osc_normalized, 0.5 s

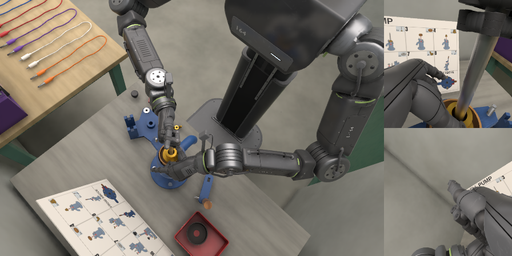R 438 45 373, -13 99 2, 99 13 1, 0, tips 46 84 66, 19 38 45, 4 38 44, -11 36 40, -24 32 47. L 474 -3 221, -1 -74 -67, -100 1 1, 61, tips 13 11 103, 12 -89 104, 5 -36 62, -8 -34 56, -18 -33 50. Base. Camera 616 145 962, -34 -20 -92, -68 73 9

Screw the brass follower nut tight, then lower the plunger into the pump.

[-0.002, 0.003, 0.004, 0.000, 0.000, 0.000, 1.00, 0.000, 0.000, 0.000, 0.000, 0.000, 0.000, 0.000, 0.000, 0.000, 0.000, 0.000, 0.000, 0.000, 0.000, 0.000, 0.089, 0.077, -0.001, 0.000, 0.000, 0.000, -0.29, -0.001, -0.022, 0.008, 0.000, 0.000, 0.000, 0.000, 0.000, 0.000, 0.000, 0.000, 0.000, 0.000, 0.000, 0.000, 0.000, 0.000, 0.000]
